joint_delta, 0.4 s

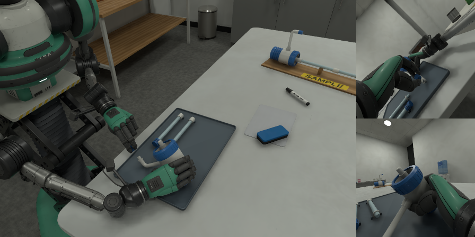R joints 27 5 -16 62 113 -51 -65, 563 32 57, 6 92 -39, 73 23 64, 42, tips 18 19 122, 20 77 123, 4 74 125, -13 79 122, -28 82 109. L joints -15 13 -36 130 -34 -38 21, 398 5 71, 56 -7 -82, -74 39 -54, 8, tips 15 -34 124, 24 -58 125, 6 -56 125, -10 -43 56, -22 -42 51. Torso joints 229. Base. Camera 858 -426 667, -42 66 -63, 86 51 -4

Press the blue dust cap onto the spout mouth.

R500500500499500500500485t504546482i500475495m500490497r501495499l501497500 L480460496447348543618492t501488496i498506498m500506497r500501500l500500500 B500500500
